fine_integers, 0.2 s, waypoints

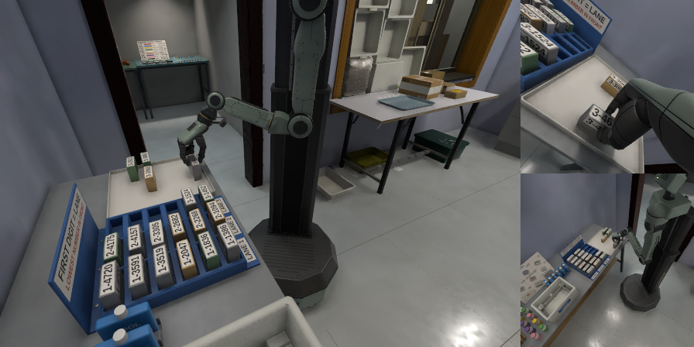R 187 -424 75, 2 -3 -100, 58 -82 4, 15, tips 19 32 148, 21 79 150, 8 52 82, -13 49 74. Base. Camera 1047 -25 587, -84 -12 -54, -13 99 -1
18728,-42357,7538,29617,9399,202,1506,1946,3160,14798,2055,7914,14952,811,5237,8205,-1336,4897,7364,0,0,0

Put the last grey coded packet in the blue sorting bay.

18728,-42365,7628,29617,9399,203,4,2053,4532,14450,2262,6582,14583,812,5237,7805,-1336,4997,7064,7,6,3
